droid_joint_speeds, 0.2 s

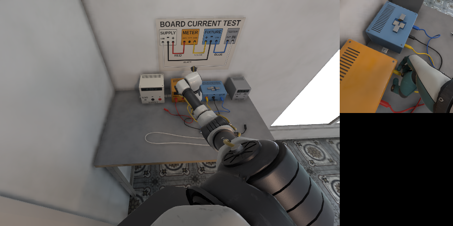R joints 27 34 60 14 -80 121, 494 -587 42, 53 14 -83, -52 -72 -45, 12, tips 16 30 106, 17 70 108, 6 44 68, -10 41 59, -22 40 54. Torso joints 435. Base. Head -40 49. Camera 53 -56 685, 50 -42 -75, -64 -77 0

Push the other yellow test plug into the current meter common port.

[-0.11, 0.16, 0.49, 0.16, -0.39, 0.09, 0.86, 0.005, -0.003, 0.001, 0.000, 0.000, 0.000, 0.000, -0.007, 0.017, 0.000, 0.000, 0.000, 0.000, 0.000, 0.007, 0.000, 0.000, 0.000, 0.00, 0.00, 0.00]
